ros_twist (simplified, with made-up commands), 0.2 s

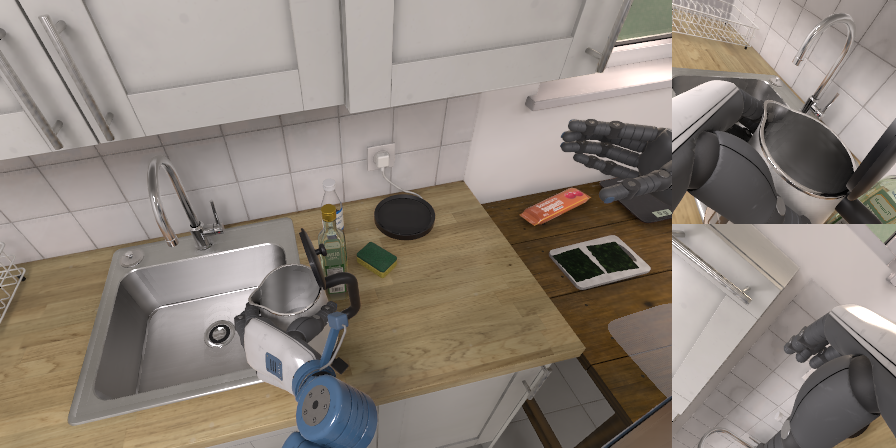R 463 -395 412, 54 84 -1, 84 -54 7, 136, tips 21 -15 175, 30 148 177, 6 149 178, -18 150 173, -40 147 146. L 609 113 174, 71 -50 -50, -58 -82 1, 120, tips 20 5 178, 29 -134 179, 5 -137 178, -18 -136 173, -39 -135 151. Camera 178 194 805, 66 -28 -70, -46 -89 -7

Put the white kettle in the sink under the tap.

right_twist: {linear: {x: 0.000, y: 0.000, z: 0.000}, angular: {x: 0.00, y: 0.00, z: 0.00}}
right_gripper: {position: 0.136}
right_thumb: {thumb_x: 0.000, thumb_y: 0.000, thumb_z: 0.000}
right_index: {index_x: 0.000, index_y: 0.000, index_z: 0.000}
right_middle: {middle_x: 0.000, middle_y: 0.000, middle_z: 0.000}
right_ring: {ring_x: 0.000, ring_y: 0.000, ring_z: 0.000}
right_little: {little_x: 0.000, little_y: 0.000, little_z: 0.000}
left_twist: {linear: {x: 0.160, y: 0.163, z: -0.001}, angular: {x: -0.02, y: -0.01, z: -0.11}}
left_gripper: {position: 0.105}
left_thumb: {thumb_x: 0.000, thumb_y: 0.000, thumb_z: 0.000}
left_index: {index_x: 0.000, index_y: 0.000, index_z: 0.000}
left_middle: {middle_x: 0.000, middle_y: 0.000, middle_z: 0.000}
left_ring: {ring_x: 0.000, ring_y: 0.000, ring_z: 0.000}
left_little: {little_x: 0.000, little_y: 0.000, little_z: 0.000}
